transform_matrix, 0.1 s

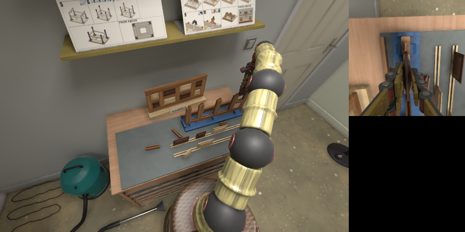R 584 -559 264, -1 0 -100, -100 3 1, 13. Camera 48 157 945, 57 -22 -79, -36 -93 0
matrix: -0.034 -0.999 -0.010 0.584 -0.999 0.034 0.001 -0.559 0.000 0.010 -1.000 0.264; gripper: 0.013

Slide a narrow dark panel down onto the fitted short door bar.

matrix: -0.043 -0.999 -0.011 0.584 -0.999 0.043 0.002 -0.559 -0.001 0.011 -1.000 0.243; gripper: 0.007
